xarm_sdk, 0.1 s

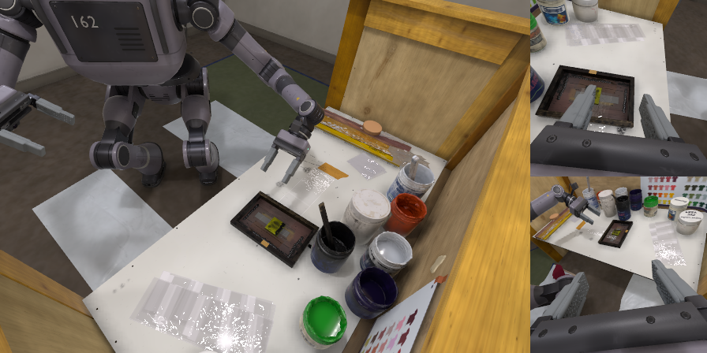R 439 -63 333, 16 85 -51, 98 -20 -3, 94. L 418 443 152, 62 -54 -57, -66 -75 -1, 66. Camera 912 361 709, -65 7 -75, 7 100 3
right.set_servo_cartesian([438.7, -62.9, 333.5, -176.6, -59.4, 75.5])
right.set_gripper_position(850)
left.set_servo_cartesian([417.8, 442.9, 151.8, -179.0, -55.0, -42.3])
left.set_gripper_position(594)

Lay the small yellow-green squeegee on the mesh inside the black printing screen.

finish()
